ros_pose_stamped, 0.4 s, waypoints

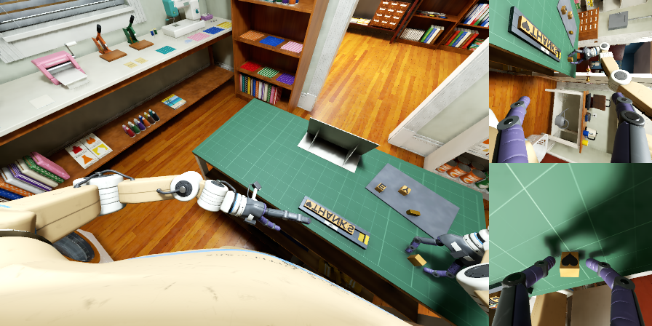R 239 -580 883, -21 30 -93, -83 -56 0, 48, tips 0 -32 146, 0 32 147. L 230 -94 1051, -8 -94 -34, -3 -34 94, 126, tips 0 75 146, 0 -74 147. Base. Head 10 55. Camera 85 10 1543, 56 10 -82, 17 -98 0
right_pose: {position: {x: 0.2393, y: -0.5800, z: 0.8830}, orientation: {x: -0.868, y: 0.460, z: 0.165, w: 0.088}}
right_gripper: {position: 0.0479}
right_thumb: {thumb_x: 0.0000, thumb_y: -0.0323, thumb_z: 0.1463}
right_index: {index_x: 0.0000, index_y: 0.0323, index_z: 0.1465}
left_pose: {position: {x: 0.2299, y: -0.0940, z: 1.0513}, orientation: {x: 0.819, y: -0.036, z: -0.021, w: 0.573}}
left_gripper: {position: 0.1261}
left_thumb: {thumb_x: 0.0000, thumb_y: 0.0745, thumb_z: 0.1460}
left_index: {index_x: 0.0000, index_y: -0.0740, index_z: 0.1466}
base: {forward: 0.0000, left: 0.0000, turn_left: 0.000}
head: {pan: 0.175, tilt: 0.959}

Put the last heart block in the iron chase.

right_pose: {position: {x: 0.2383, y: -0.5797, z: 0.8840}, orientation: {x: -0.868, y: 0.460, z: 0.165, w: 0.087}}
right_gripper: {position: 0.0383}
right_thumb: {thumb_x: 0.0000, thumb_y: -0.0233, thumb_z: 0.1463}
right_index: {index_x: 0.0000, index_y: 0.0243, index_z: 0.1465}
left_pose: {position: {x: 0.2300, y: -0.0941, z: 1.0513}, orientation: {x: 0.818, y: -0.037, z: -0.021, w: 0.573}}
left_index: {index_x: 0.0000, index_y: -0.0741, index_z: 0.1465}
base: {forward: 0.0000, left: -0.0001, turn_left: 0.000}
head: {pan: 0.173, tilt: 0.959}
